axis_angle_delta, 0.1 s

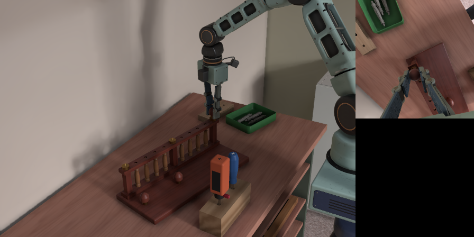R 543 -152 161, 0 0 -100, -91 41 0, 26. Base. Camera -139 1143 938, 47 -74 -48, -85 -52 -4

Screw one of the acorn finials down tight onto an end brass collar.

position: -0.2 -0.1 -0.2; rotation: 0.00 0.02 -1.00 27.6; gripper: 2.2
base: 0.0 0.0 0.0
